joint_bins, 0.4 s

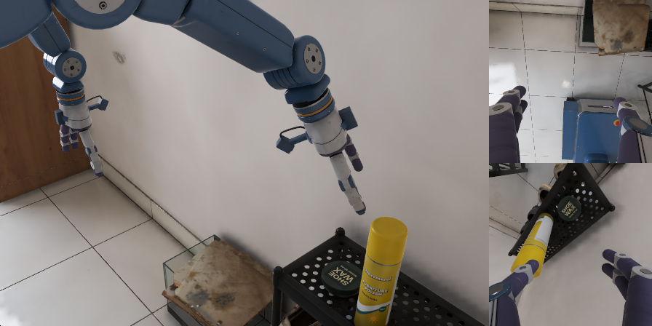R joints 108 10 52 147 36 149, 756 -395 740, 33 -34 -88, 71 71 0, 95, tips 0 -57 145, 12 56 147, -12 56 147. L joints 110 0 88 0 -21 90, 546 225 589, 0 0 -100, 0 -100 0, 126, tips 0 75 145, 12 -74 147, -12 -74 147. Torso joints 575. Camera 174 -793 1207, 55 64 -53, 76 -65 0

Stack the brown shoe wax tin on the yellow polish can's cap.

127 128 127 128 128 128 193 128 128 128 128 128 128 128 128 128 127 128 127 128 128 128 255 128 128 128 128 128 128 128 128 128 101
